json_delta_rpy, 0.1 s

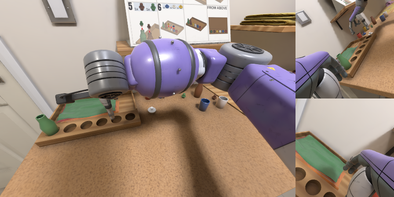R 542 21 120, 19 2 -98, 98 8 19, 87, tips 15 -4 124, 24 98 126, 6 98 125, -10 40 66. L 414 389 98, 24 -24 -94, -66 67 -35, 51, tips 15 -14 124, 21 -80 125, 4 -80 125, -13 -81 122. Base. Head -17 36. Camera 215 -26 370, 77 -24 -59, -29 -96 0

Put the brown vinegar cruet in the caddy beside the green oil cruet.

{"right": {"position": {"x": -2.2, "y": -17.8, "z": 0.8}, "rotation": {"roll": 0.1, "pitch": -0.1, "yaw": -0.8}, "grip": 0.92, "thumb": {"thumb_x": -0.2, "thumb_y": -0.9, "thumb_z": 0.0}, "middle": {"middle_x": 0.0, "middle_y": 1.1, "middle_z": 0.0}}}
